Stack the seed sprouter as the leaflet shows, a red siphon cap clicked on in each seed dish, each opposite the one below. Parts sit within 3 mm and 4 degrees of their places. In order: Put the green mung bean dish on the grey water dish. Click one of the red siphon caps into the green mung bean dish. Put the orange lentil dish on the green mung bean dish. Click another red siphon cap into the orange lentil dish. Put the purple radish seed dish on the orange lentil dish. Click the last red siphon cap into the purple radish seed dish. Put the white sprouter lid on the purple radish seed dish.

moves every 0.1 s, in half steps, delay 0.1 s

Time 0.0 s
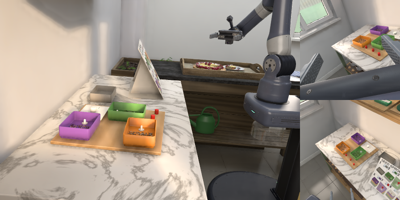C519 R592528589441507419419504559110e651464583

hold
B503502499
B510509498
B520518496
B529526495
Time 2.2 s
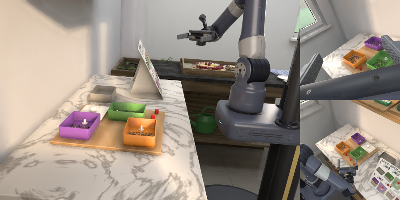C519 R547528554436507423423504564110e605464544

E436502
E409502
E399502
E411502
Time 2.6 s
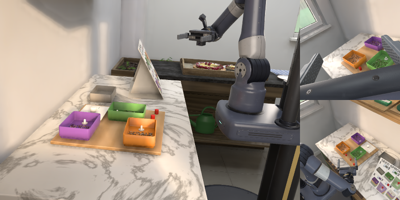C519 R547528554436507423423504564110e605464544

E441502
hold
hold
hold
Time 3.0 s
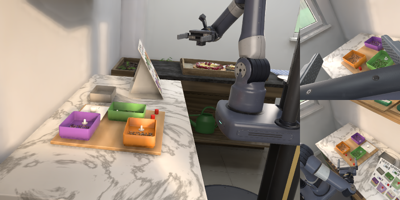C519 R547528554436507423423504564110e605464544

hold
hold
hold
R487518491503496497494
R472538481507490496483
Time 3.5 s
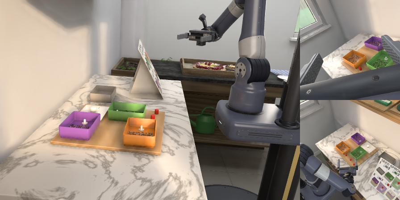C519 R546530553437508423423504563106e605464544

R457556473512484492500
R449570467516480491485
R443578462516478491500
R441582463518478491486
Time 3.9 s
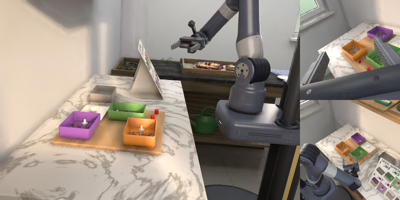C519 R535544546450519416415503552082e595467552

R441584463520478490500
R441584463521478492485
R441580463519480494500
R439582463519480494485
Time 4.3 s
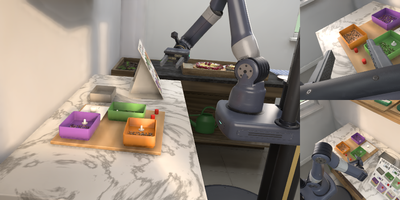C519 R524559539464532413408502539058e584472556

R439582463521478494500
R442582465521478494487
R444580466520480496500
R447572469518482499491
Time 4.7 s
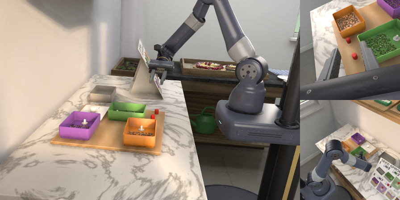C519 R511577531480546414403501523036e566480557

R453562474516484499500
R463550480513488501497
R475536484510492499500
R485524490506494500500
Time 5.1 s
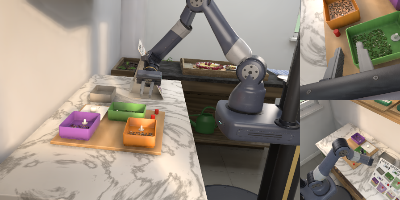C519 R502590526490555417401500512026e554489554

R493512496
hold
hold
hold
hold
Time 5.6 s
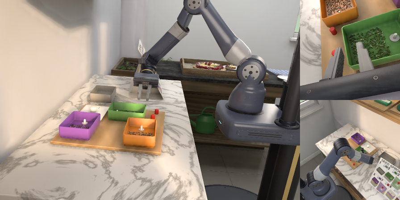C519 R500592525492557418401500510026e551491554

hold
R502496499502500499500
hold
hold
R502500501
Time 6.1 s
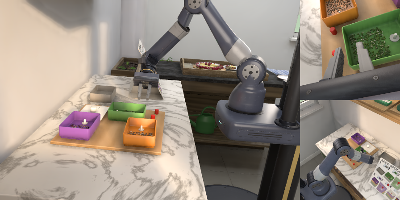C519 R500592525492558419401500510026e551490553

hold
R503500497
R505502482
R510508464500498500500
R514516454499496498500
R512524455
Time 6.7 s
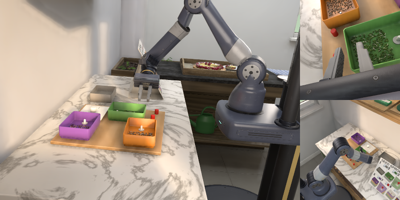C519 R502594520493558419400500509026e550491550

R508530471
R504532486
R501528496
R502524499
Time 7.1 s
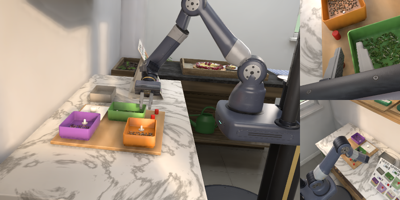C519 R503599514494557418400501508026e547493549

R502514501
hold
hold
hold
